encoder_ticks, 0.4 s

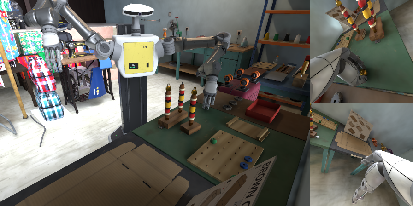R joints 29 147 -46 117 -33 33 162, 424 -472 1079, 0 0 -100, 100 0 0, 104, tips 9 -10 133, 25 112 135, 7 113 135, -11 113 131. L joints 73 84 -92 128 52 -35 47, 576 274 816, 0 0 -100, -83 55 0, 19, tips 15 -31 134, 26 -67 136, 7 -67 135, -11 -43 71. Torso joints 586. Base. Camera 1362 -344 1305, -84 32 -44, 35 94 1
2381,3717,1523,3382,1674,2428,3896,104,9,-10,133,25,112,135,7,113,135,-11,113,131,2874,3002,999,3508,2639,1651,2585,19,15,-31,134,26,-67,136,7,-67,135,-11,-43,71,586,0,0,2048

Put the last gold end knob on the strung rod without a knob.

2381,3717,1523,3383,1674,2428,3896,104,9,-10,133,25,112,135,7,113,135,-11,113,131,2879,3005,999,3511,2647,1650,2581,3,17,-44,131,25,-62,133,7,-63,133,-11,-43,68,586,0,0,2048
